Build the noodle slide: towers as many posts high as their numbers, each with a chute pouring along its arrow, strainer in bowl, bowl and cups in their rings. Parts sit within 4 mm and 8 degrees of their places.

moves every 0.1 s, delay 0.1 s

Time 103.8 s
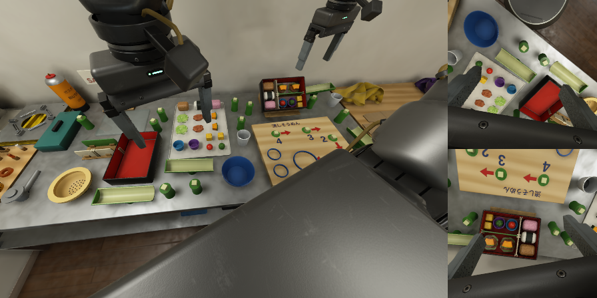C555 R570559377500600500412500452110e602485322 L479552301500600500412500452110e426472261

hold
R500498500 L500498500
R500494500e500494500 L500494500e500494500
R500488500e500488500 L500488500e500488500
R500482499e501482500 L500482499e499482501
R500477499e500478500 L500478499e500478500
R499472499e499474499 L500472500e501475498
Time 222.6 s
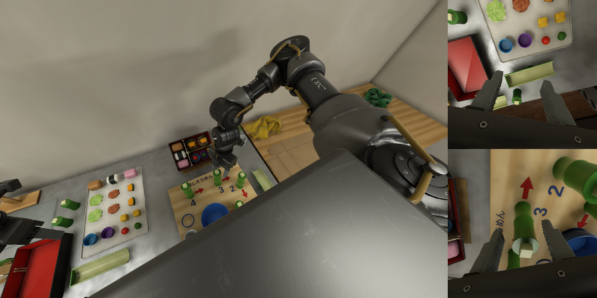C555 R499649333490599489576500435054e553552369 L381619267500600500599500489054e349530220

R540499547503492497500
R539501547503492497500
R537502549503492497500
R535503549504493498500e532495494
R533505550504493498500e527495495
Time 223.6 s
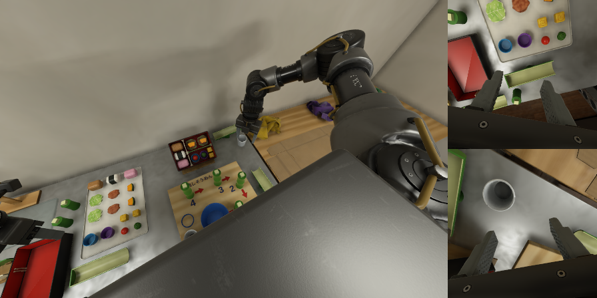C555 R529653381499600498590500456074e578550365 L381618267500600500599500489054e348530220

R489507529502496499500
R489505514
R495502505502499500500
hold
hold
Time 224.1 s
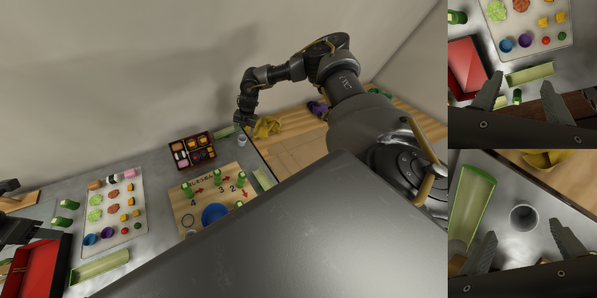C555 R527655389500600500591500460074e572552367 L381618267500600500599500489054e349530220

hold
R500511499
R500524499
R500534499
R500536500
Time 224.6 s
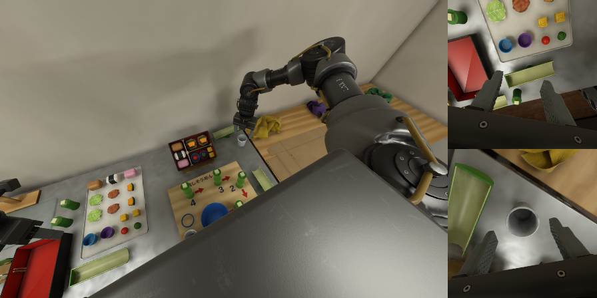C555 R527663389500600500591500459074e571557367 L381618267500600500599500489054e349530220

R501531499
R501523499
R499511500500500500500
hold
R500500500
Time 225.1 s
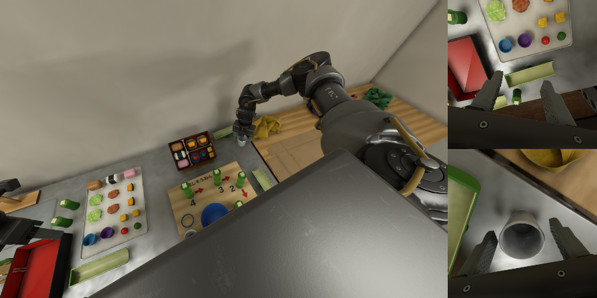C555 R526672389500600500591500459074e568563367 L381618267500600500599500489054e348530220

R501500500500500500475
hold
hold
hold
hold
